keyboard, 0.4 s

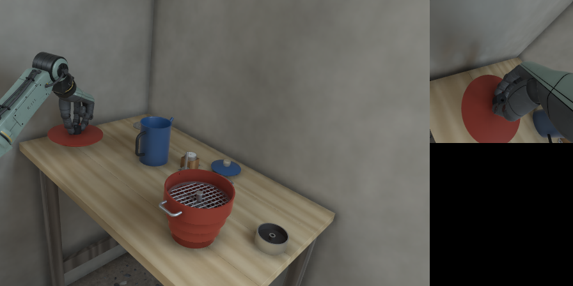R -394 503 1029, 0 100 1, 24 -1 97, 20, tips 20 35 149, 31 72 150, 8 76 151, -14 52 67. Base. Camera 589, 6 43 90, 99 -14 0

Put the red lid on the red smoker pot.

> d48 r66 s39 e8 x15
